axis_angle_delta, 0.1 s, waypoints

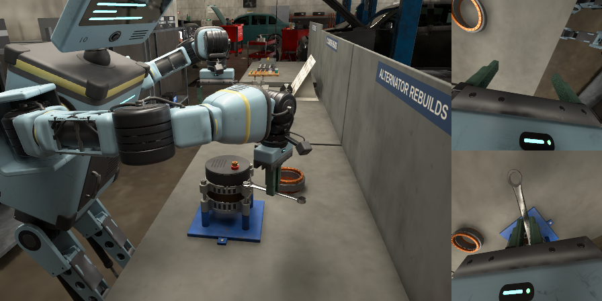R 588 -164 1000, 1 0 -100, -48 -88 -1, 12. L 399 217 1112, 0 0 -100, -100 0 0, 110. Base. Camera 569 -885 1397, -12 92 -38, 99 12 -2

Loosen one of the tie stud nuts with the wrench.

right position: 0.7 -0.4 0.2; rotation: 0.63 0.41 0.66 0.2; gripper: 0.0
left position: 0.0 0.0 0.0; rotation: -0.64 -0.06 0.77 0.7
base: 0.0 0.0 0.0
